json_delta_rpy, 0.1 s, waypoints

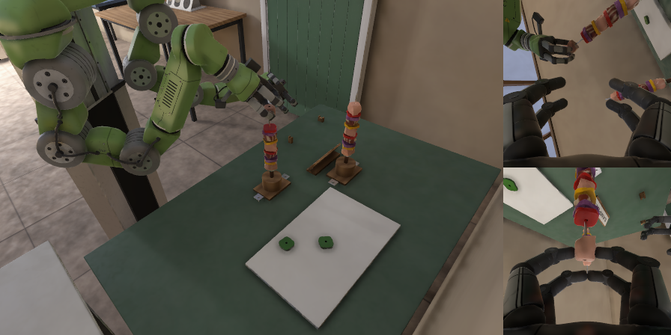R 491 6 283, 62 33 -71, -47 88 0, 22, tips 19 -21 131, 18 16 131, -18 7 128, -18 -7 128. L 463 189 214, 41 -87 28, 62 4 -79, 60, tips 18 38 139, 18 -38 138, -18 -38 138, -18 38 139. Base. Camera 649 -670 670, -26 72 -65, 96 28 -7

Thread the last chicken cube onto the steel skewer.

{"right": {"position": {"x": -0.6, "y": 0.1, "z": -32.3}, "grip": 0.05, "thumb": {"thumb_x": -1.0, "thumb_y": 4.8, "thumb_z": -1.7}, "index": {"index_x": 1.0, "index_y": -7.1, "index_z": -3.0}, "middle": {"middle_x": 0.0, "middle_y": 0.1, "middle_z": -0.1}, "ring": {"ring_x": 0.0, "ring_y": 0.1, "ring_z": -0.3}}, "left": {"position": {"x": 0.2, "y": -0.6, "z": 0.0}, "rotation": {"roll": -0.2, "pitch": 0.3, "yaw": -0.4}, "grip": 0.47, "thumb": {"thumb_x": 0.0, "thumb_y": 0.1, "thumb_z": 0.0}, "index": {"index_x": 0.0, "index_y": 0.0, "index_z": 0.1}, "middle": {"middle_x": 0.0, "middle_y": 0.0, "middle_z": 0.1}, "ring": {"ring_x": 0.0, "ring_y": -0.1, "ring_z": 0.1}}, "base": {"forward": 0.2, "left": -0.6, "turn_left": 0.0}}
